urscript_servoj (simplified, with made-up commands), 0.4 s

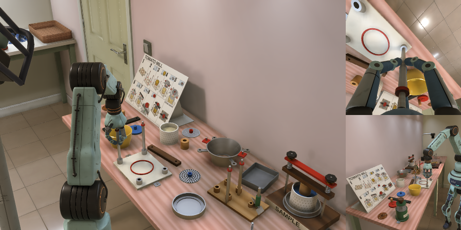R joints 9 24 98 0 52 -51, 492 -84 131, 0 -2 -100, 74 68 -1, 7, tips 0 -12 146, 10 5 146, -10 5 146. Torso joints 293. Base. Camera -914 -175 1043, 87 -9 -49, -11 -99 0
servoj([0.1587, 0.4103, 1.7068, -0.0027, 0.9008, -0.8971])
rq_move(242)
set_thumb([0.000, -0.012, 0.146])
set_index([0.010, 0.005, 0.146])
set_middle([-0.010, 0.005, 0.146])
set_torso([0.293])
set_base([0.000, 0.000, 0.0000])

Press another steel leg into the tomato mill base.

servoj([0.1578, 0.4226, 1.7157, -0.0029, 0.8798, -0.8960])
rq_move(255)
set_thumb([0.000, -0.002, 0.140])
set_index([-0.004, -0.003, 0.137])
set_middle([0.003, -0.003, 0.138])
set_base([0.000, 0.000, -0.0003])
